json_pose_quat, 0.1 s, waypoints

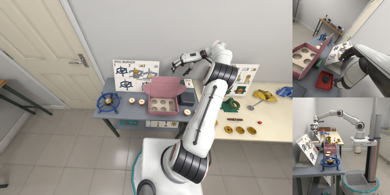R 708 -84 242, 1 29 -96, 7 95 29, 80, tips 21 16 177, 34 117 178, 9 117 178, -14 57 93, -31 56 85. Base. Camera 15 159 829, 58 3 -81, 5 -100 0
{"arm": {"position": [0.708, -0.084, 0.242], "rotation": [0.001, 0.034, 0.989, 0.147], "gripper": 0.080, "thumb": [0.021, 0.016, 0.177], "index": [0.034, 0.117, 0.178], "middle": [0.009, 0.117, 0.178], "ring": [-0.014, 0.057, 0.093], "little": [-0.031, 0.056, 0.085]}, "base": [0.000, 0.000, 0.000]}

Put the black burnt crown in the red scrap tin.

{"done": true}
